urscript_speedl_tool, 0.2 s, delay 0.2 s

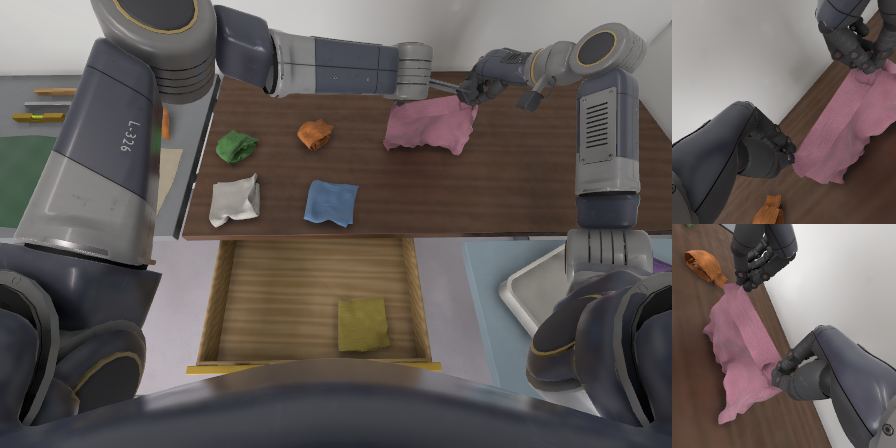R 308 425 530, 0 96 29, -68 -21 70, 0, tips 17 42 125, 22 49 125, 8 52 127, -13 47 121, -28 49 109. L 148 424 530, 0 96 28, -29 27 -92, 0, tips 14 -41 124, 21 -51 126, 4 -46 125, -12 -47 122, -27 -49 109. Base. Head 0 63. Camera 1412, 0 89 45, 100 0 0

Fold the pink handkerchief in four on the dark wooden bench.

speedl(in_tool([0.067, -0.071, 0.033, 0.02, 0.02, 0.00]), a=5) # right
rq_move(255) # right
set_thumb([0.000, 0.000, 0.000]) # right
set_index([0.000, 0.000, 0.000]) # right
set_middle([0.000, 0.000, 0.000]) # right
set_ring([0.000, 0.000, 0.000]) # right
set_little([0.000, 0.000, 0.000]) # right
speedl(in_tool([0.029, 0.095, 0.031, -0.03, 0.01, 0.00]), a=5) # left
rq_move(255) # left
set_thumb([0.000, 0.000, 0.000]) # left
set_index([0.000, 0.000, 0.000]) # left
set_middle([0.000, 0.000, 0.000]) # left
set_ring([0.000, 0.000, 0.000]) # left
set_little([0.000, 0.000, 0.000]) # left
set_base([0.000, 0.000, 0.00])
set_head([0.00, 0.00])
